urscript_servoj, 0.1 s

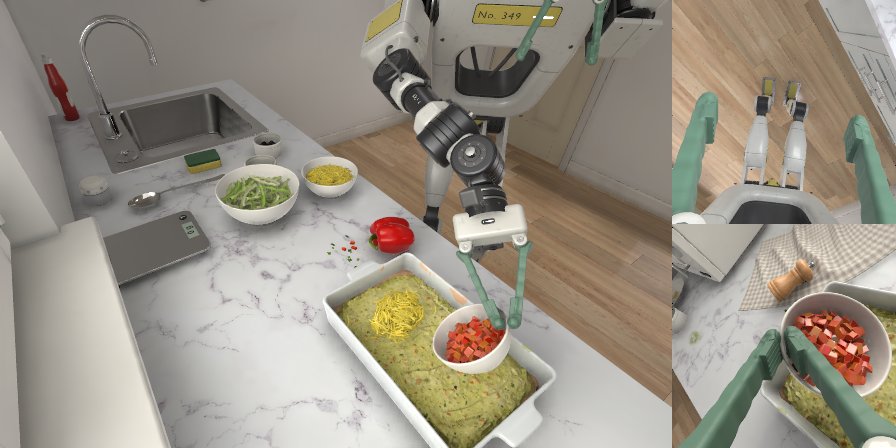R joints 98 1 -51 34 -19 -31 80, 981 -80 166, 85 19 -49, -1 -93 -37, 2. L joints 170 8 -105 104 -70 49 -173, 432 40 370, 0 0 -100, 0 -100 0, 124. Torso joints 466. Camera 1353 -252 612, -76 -14 -64, -19 98 1
servoj([1.7110, 0.0112, -0.8852, 0.5949, -0.3233, -0.5374, 1.4046]) # right
rq_move(250) # right
servoj([2.9584, 0.1468, -1.8244, 1.8091, -1.2203, 0.8594, -3.0107]) # left
rq_move(0) # left
set_torso([0.466])

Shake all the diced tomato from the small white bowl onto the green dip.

servoj([1.7096, 0.0136, -0.8870, 0.6026, -0.3225, -0.5420, 1.4047]) # right
rq_move(255) # right
servoj([2.9585, 0.1476, -1.8234, 1.8108, -1.2201, 0.8590, -3.0093]) # left
